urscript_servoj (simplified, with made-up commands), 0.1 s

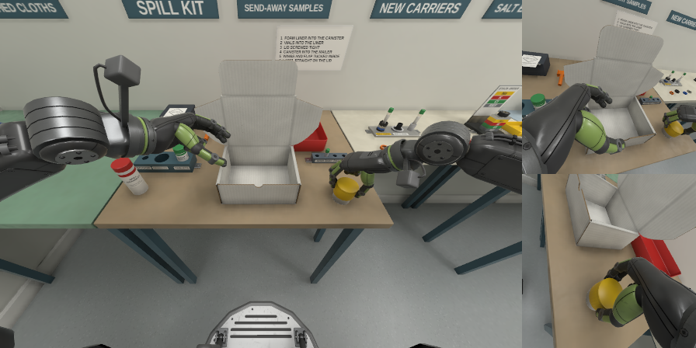R joints 109 74 -108 120 97 -51 -5, 422 -238 870, 1 -1 -100, 66 75 0, 49, tips 14 14 124, 24 77 125, 6 78 125, -10 42 57, -22 41 51. L joints 83 63 -59 136 72 -60 101, 407 84 1022, 6 -76 -64, -100 -8 0, 70, tips 15 -4 124, 24 -89 125, 7 -89 125, -10 -40 66, -22 -39 59. Torso joints 288. Base. Head 0 46. Camera 100 1 1258, 70 0 -72, 0 -100 0
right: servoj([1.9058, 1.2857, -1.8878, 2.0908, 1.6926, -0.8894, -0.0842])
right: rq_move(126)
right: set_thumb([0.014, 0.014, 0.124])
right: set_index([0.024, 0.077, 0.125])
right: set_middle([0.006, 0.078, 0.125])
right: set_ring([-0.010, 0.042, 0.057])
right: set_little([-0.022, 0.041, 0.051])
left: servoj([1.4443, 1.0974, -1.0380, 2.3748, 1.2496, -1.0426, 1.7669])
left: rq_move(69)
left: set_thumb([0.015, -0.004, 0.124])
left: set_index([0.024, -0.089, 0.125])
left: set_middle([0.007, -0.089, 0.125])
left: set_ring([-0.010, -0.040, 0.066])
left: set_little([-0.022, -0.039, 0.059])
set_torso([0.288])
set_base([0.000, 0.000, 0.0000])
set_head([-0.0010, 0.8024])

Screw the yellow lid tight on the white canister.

right: servoj([1.9105, 1.2827, -1.9061, 2.2336, 1.2855, -0.9598, 0.6070])
right: rq_move(165)
right: set_thumb([0.018, 0.050, 0.114])
right: set_index([0.022, 0.058, 0.121])
right: set_middle([0.005, 0.059, 0.120])
right: set_ring([-0.011, 0.042, 0.056])
right: set_little([-0.021, 0.041, 0.051])
left: servoj([1.4458, 1.0952, -1.0382, 2.3730, 1.2498, -1.0444, 1.7671])
left: rq_move(70)
left: set_thumb([0.015, -0.005, 0.124])
left: set_index([0.024, -0.088, 0.125])
left: set_middle([0.007, -0.090, 0.125])
left: set_ring([-0.010, -0.041, 0.065])
left: set_little([-0.021, -0.039, 0.060])
set_base([0.000, 0.000, -0.0004])
set_head([-0.0028, 0.8028])
